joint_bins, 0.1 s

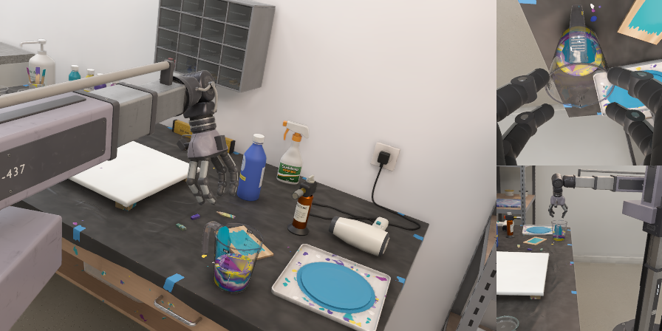R joints -73 100 100 -24 -95 13, 336 600 203, 35 -20 -91, 52 85 1, 50, tips 18 -33 147, 18 33 147, -18 33 146, -18 -33 146. Torso joints 897. Camera 416 -352 691, -2 92 -39, 98 9 16

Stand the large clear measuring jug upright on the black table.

128 128 128 129 128 128 101 128 128 128 128 128 128 128 128 128 128 128 128 127
